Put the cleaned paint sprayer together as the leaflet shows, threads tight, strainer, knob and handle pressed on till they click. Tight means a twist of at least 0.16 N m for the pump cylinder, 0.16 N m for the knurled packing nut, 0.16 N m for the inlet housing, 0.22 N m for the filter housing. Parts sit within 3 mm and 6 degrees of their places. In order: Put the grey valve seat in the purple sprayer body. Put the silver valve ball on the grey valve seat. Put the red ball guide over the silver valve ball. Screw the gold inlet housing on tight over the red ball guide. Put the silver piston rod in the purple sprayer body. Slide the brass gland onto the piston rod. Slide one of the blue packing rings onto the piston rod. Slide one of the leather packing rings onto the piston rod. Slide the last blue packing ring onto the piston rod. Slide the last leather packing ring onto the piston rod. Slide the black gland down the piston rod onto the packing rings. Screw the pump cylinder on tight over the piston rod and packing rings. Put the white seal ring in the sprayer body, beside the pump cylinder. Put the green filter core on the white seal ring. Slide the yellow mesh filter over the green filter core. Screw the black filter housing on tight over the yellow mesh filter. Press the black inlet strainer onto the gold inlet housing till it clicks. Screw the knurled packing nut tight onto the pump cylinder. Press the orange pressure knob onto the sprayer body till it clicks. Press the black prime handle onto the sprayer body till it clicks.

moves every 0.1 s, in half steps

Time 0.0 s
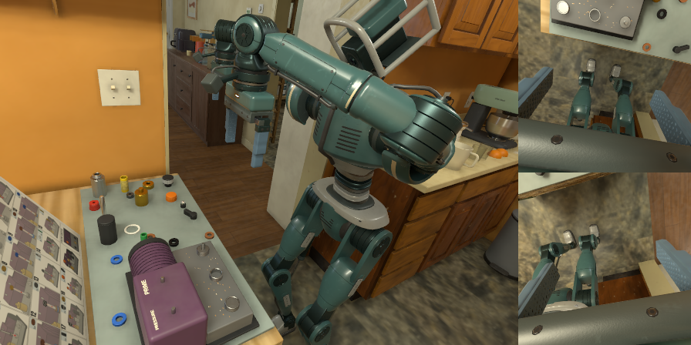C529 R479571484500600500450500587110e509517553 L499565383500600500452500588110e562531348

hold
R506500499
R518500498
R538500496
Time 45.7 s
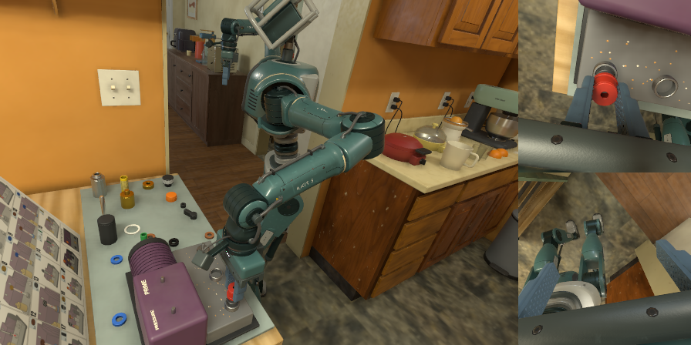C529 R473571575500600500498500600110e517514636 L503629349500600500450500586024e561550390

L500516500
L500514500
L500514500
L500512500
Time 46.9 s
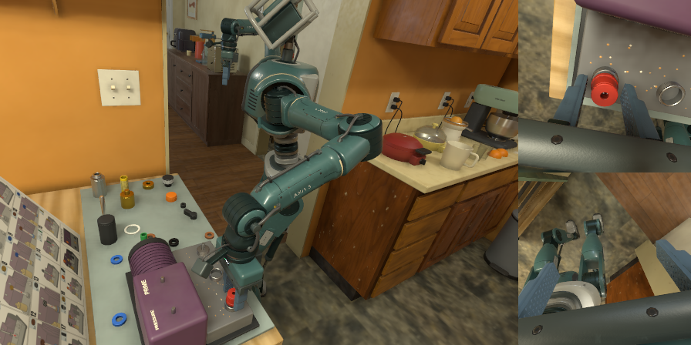C529 R473571575500600500498500600110e517514636 L502633349500600500450500586038e560551389

L498478500
L487466513500498500518
L469456535500496500500e502496502
L449462554500492500500e496498498
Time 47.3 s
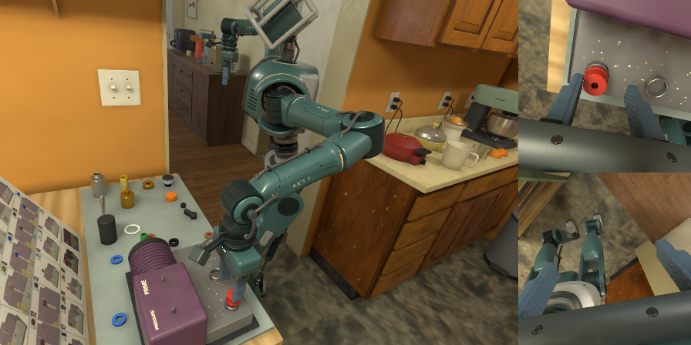C529 R473571575500600500498500600110e517514636 L501628351500600500449500586047e561550390

L435480567500490500500e481502490
L427494576500490500500
L426498578500490500500
L426498578502490500500
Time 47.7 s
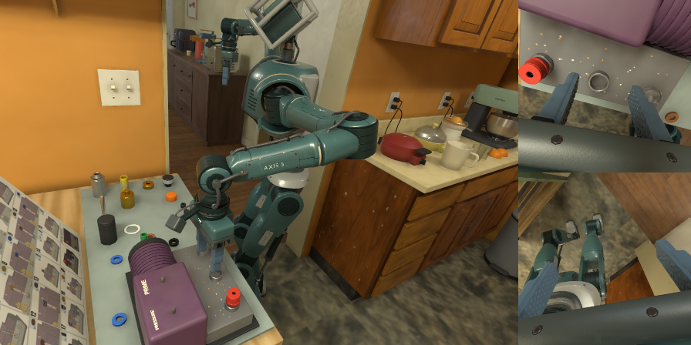C529 R473571575500600500498500600110e517514636 L485624367500600499442500582056e555550387

L426498578502490500500
L426496578500490500500
L428496578500490500500
L425498576500490502500
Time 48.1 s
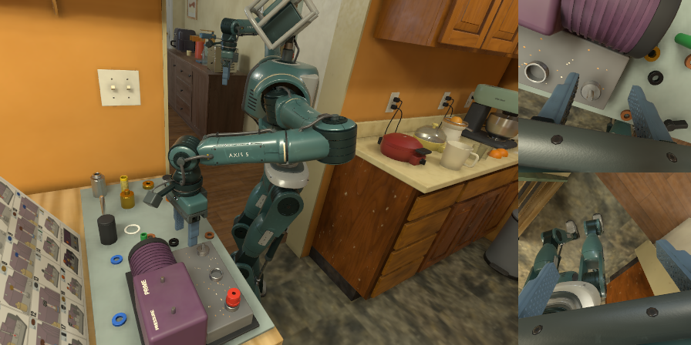C529 R473571575500600500498500600110e517514636 L469623383500600500437501577056e543553383

L425498576502488502500
L425502576502488500500
L426506578500490500500
L426510578500490500500
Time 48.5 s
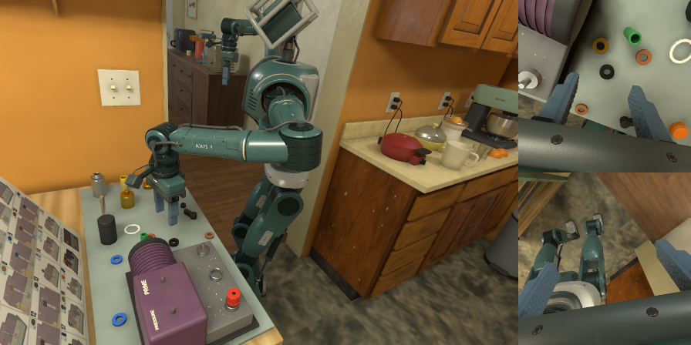C529 R473571575500600500498500600110e517514636 L453624400500600500431500572056e525557380

L427510576500490502500
L427512576500490502500
L428512578500490500500e404522520
L428512578500490500500
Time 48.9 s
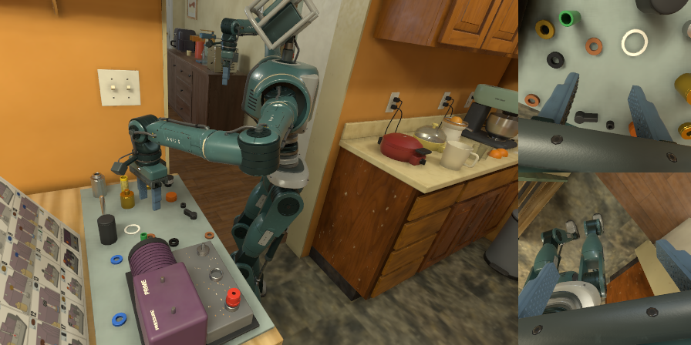C529 R473571575500600500498500600110e517514636 L438626416500600500425500566056e505563383

L425510576500490502500
L427512576500490502500
L427512576500490502500
L433510569500492500500
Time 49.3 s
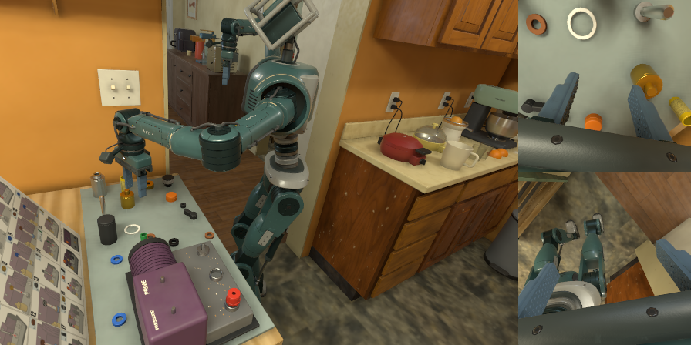C529 R473571575500600500498500600110e517514636 L422628432500600500420500561056e485567391

L442508560500494500500
L456506545500494502500
L473504529
L486502516
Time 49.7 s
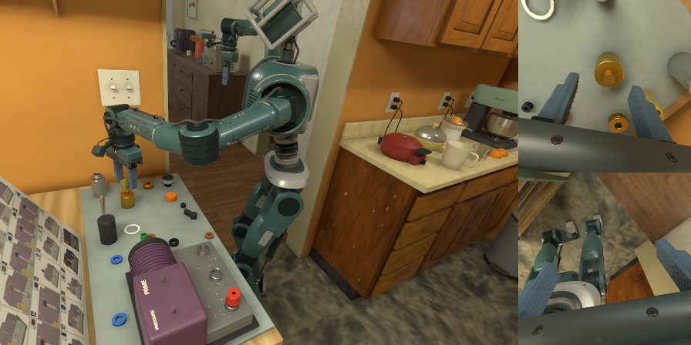C529 R473571575500600500498500600110e517514636 L412630442500600500418500557056e474570399

hold
hold
hold
hold
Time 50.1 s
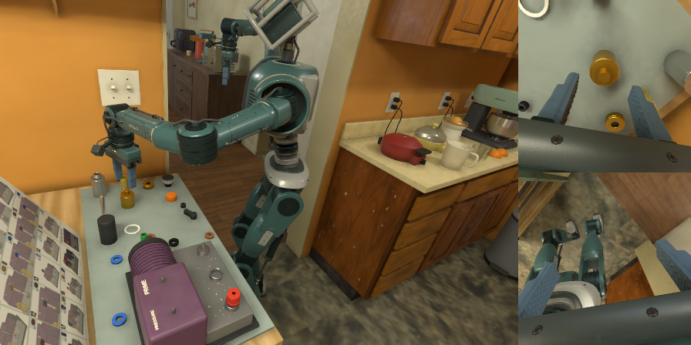C529 R473571575500600500498500600110e517514636 L412630442499600500418500557056e474570400

L500514500
L500528500e498502502
L500548500
L500558500502498500500
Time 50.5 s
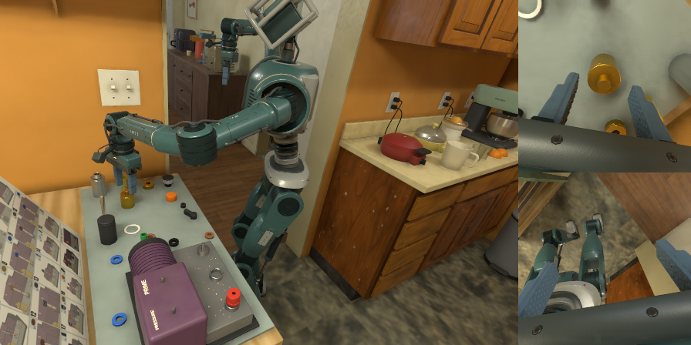C529 R473571575500600500498500600110e517514636 L412637443500600500418500557056e473571400

L502558500
L500546500500500500500
L500532500
L500520500
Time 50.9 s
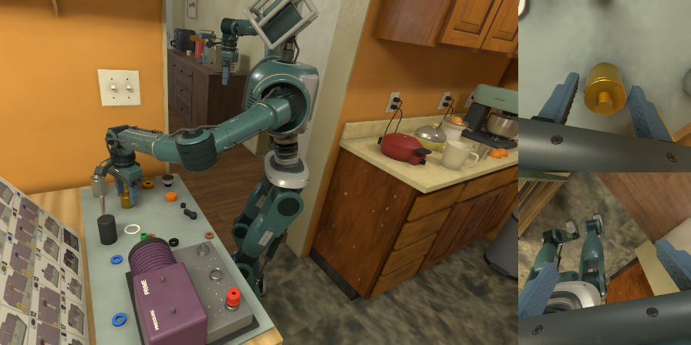C529 R473571575500600500498500600110e517514636 L412646443500600501418500557056e473575401

L500508500
L500502500
hold
L500500500500500500475
hold
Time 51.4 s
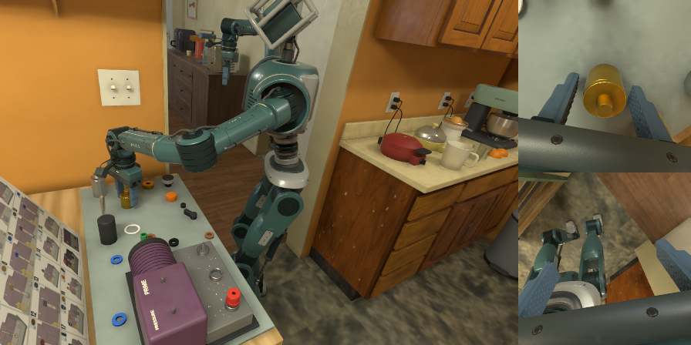C529 R473571575500600500498500600110e517514636 L412647443500600500418499557055e473576402

hold
hold
hold
hold
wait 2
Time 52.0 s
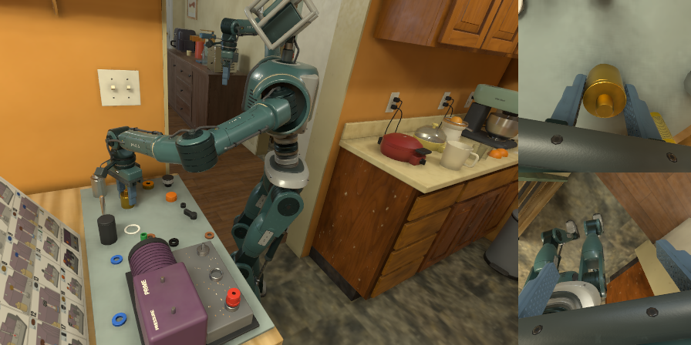C529 R473571575500600500498500600110e517514636 L412647443500600500418499557041e473576402

L500484500
L502466498
L507436491
L520420478500496500500
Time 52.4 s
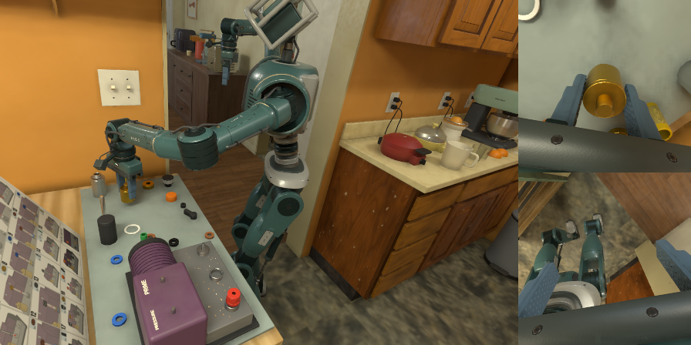C529 R473571575500600500498500600110e517514636 L413638441499600500418499557041e474573400

L544430455500492500500
L565456433500490500500
L574470422500488500500
L576474422500486498500
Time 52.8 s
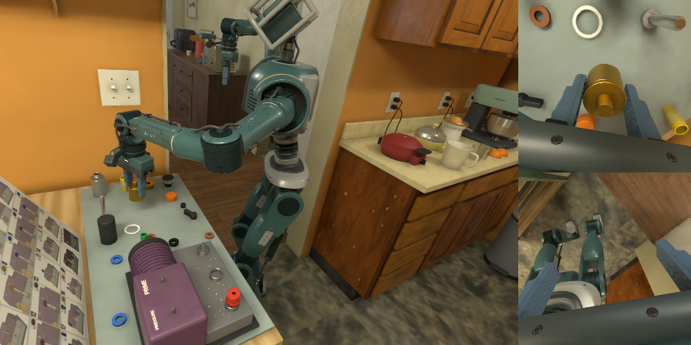C529 R473571575500600500498500600110e517514636 L424629429499600500414499551041e488568389

L574476422500486498500
L576478422500488498500
L576476422500488500500
L574476422500488500500
